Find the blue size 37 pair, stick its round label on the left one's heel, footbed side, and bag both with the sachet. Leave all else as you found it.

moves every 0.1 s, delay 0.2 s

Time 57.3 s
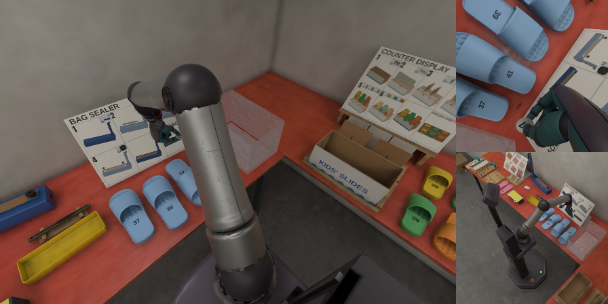C548 R451646405563568538435573477000t515537625i516557625m507543574r490541566l478540559e484552333 E458548

R530521509496548505500
R530524509496547505500
R529528509496547504500
R526530508497546504500
R522530507497541503500
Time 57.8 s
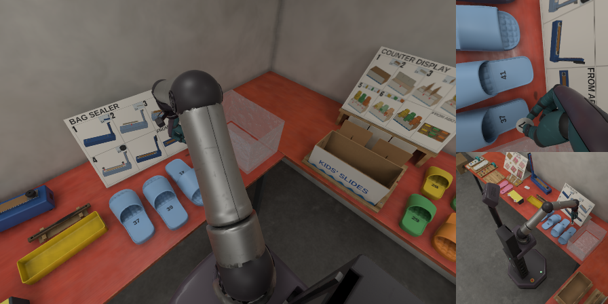C548 R463656406567573487430568522000t515537625i516557625m507543574r490541566l478540559e485559341 E458548

R518526505498535503500
R513520503498526502500
R509513502499518502500
R505507501
R503503500
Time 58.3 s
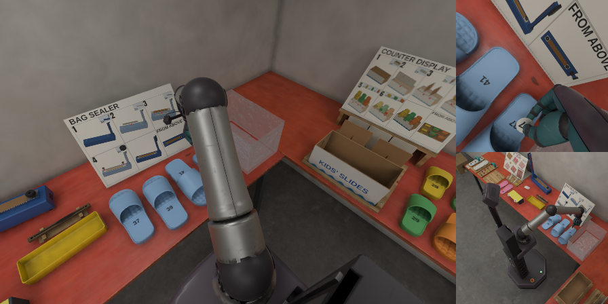C548 R469666407550574455445567550000t515537625i516557625m507543574r490541566l478540559e487566347 E458548

R501501499500501500500
hold
R500499499
hold
R501501499
R501506500
